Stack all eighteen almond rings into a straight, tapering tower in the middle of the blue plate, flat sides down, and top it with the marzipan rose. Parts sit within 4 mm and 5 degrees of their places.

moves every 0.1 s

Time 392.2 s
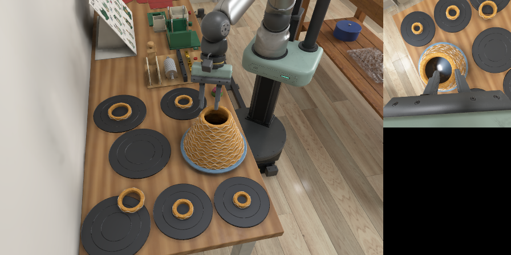C549 R509654410495594468401500516033e570574494

R454507522503501500500
R455510523503501499500
R455513522502501499500
R455515522502501500500
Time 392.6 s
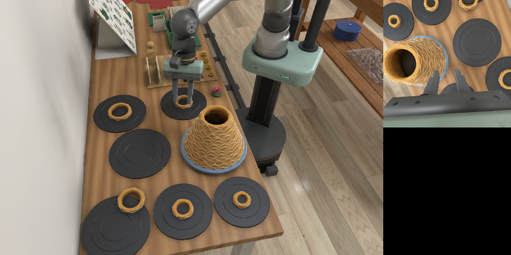C549 R489658420495596471401500517033e560579492

R456516522502501500500
R457517522502501500500
R457519522502501500500
R457520520502502500500
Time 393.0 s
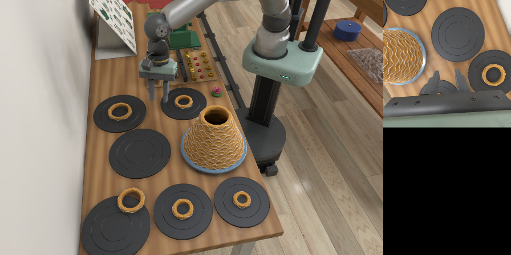C549 R470666430496597475402500518033e547586490

R457520521502502500500
R458522521503501500500
R459523521503501500500
R460525520502501499500
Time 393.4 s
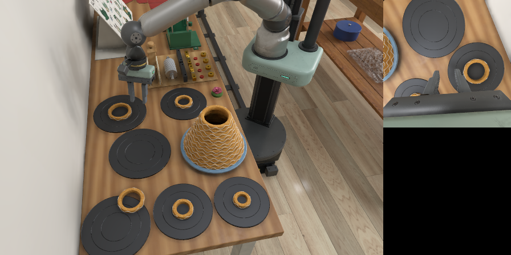C549 R451676439496598479402500521033e533598490

R461526520502501499500
R462528518502501500500
R469528515501501500500
R476527512501501500500
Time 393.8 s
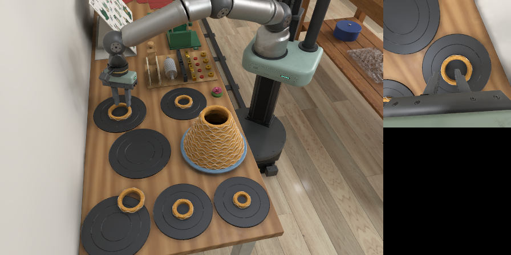C549 R434688447497598482402501522033e519615492

R485521507501501501500
R493516503501501500500
R498507501
hold
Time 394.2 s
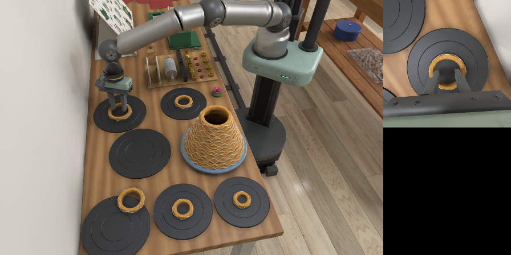C549 R430695449497598483403501523033e514622493

R500500500
hold
R500500500
hold
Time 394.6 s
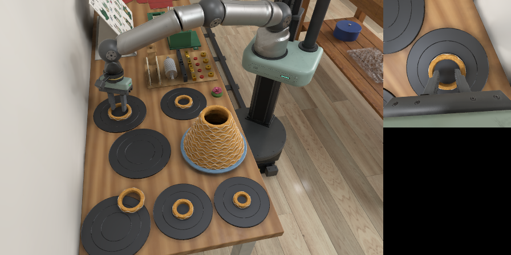C549 R430695449496598483403501523033e514622493

hold
hold
R500499500
hold
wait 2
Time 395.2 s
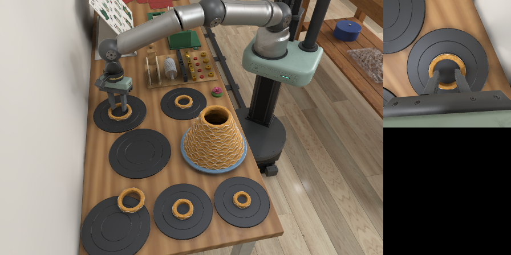C549 R430695449496598483403500523033e515622493

R501507500
R501512500
R500509500
R500504500500500501510
